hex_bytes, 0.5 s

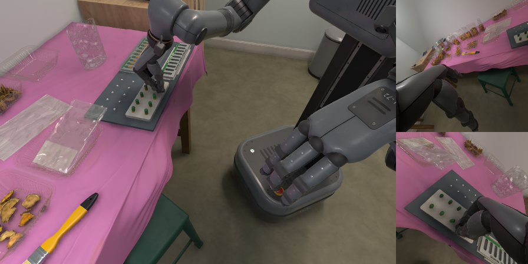R -119 430 511, 26 96 -8, -94 27 23, 0, tips 16 35 125, 23 43 122, 6 39 118, -13 41 62. L 158 269 161, 0 100 0, 93 0 37, 96, tips 17 13 122, 29 -106 123, 6 -107 125, -18 -107 121. Camera 1206, 0 78 62, 100 -1 0

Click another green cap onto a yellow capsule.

7ED7C160C800801802FF38007E380D80281C80C8008077FF8008008008137F3804800800802000800800800800800800800800800800800800
